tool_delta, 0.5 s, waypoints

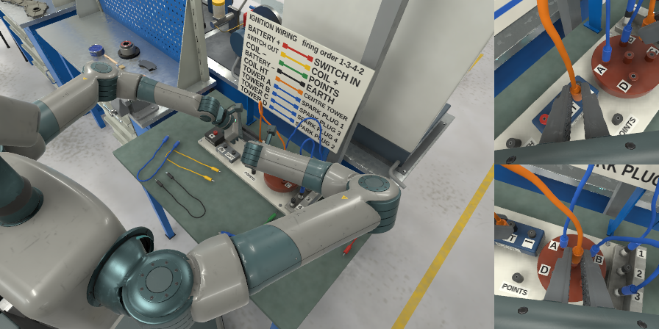R 130 849 665, 40 76 52, 81 -4 -58, 14. L 52 881 779, 70 72 5, 7 0 -100, 14. Base. Camera 1005, 0 80 61, 100 -1 0

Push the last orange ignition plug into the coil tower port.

R488499528490510516486 L504466510502496499486 B500500500
